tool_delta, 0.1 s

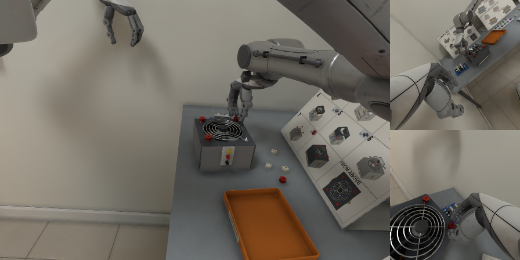R 150 325 664, -1 100 3, -37 -3 93, 23, tips 15 31 134, 25 70 135, 6 70 135, -11 44 71. L -223 167 836, 0 100 0, -100 0 10, 49, tips 13 -18 134, 25 -84 135, 6 -84 135, -11 -84 131. Base. Camera 438, 3 50 86, 100 -7 0

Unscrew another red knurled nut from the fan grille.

R501502500498498550500t500500500i500499500m501500500r500500500 L501500500500500500501t500500500i500500500m500500500r500500500 B500500500
